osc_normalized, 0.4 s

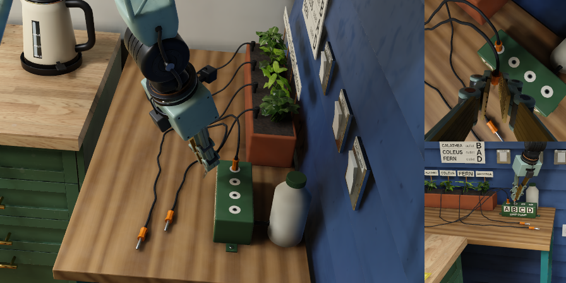R 580 -360 143, 34 -29 -90, -79 -60 -11, 14. Camera -330 -349 843, 81 -2 -59, 3 -100 7

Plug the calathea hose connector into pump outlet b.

[0.031, -0.219, -0.001, -0.341, -0.112, -0.255, 1.00]
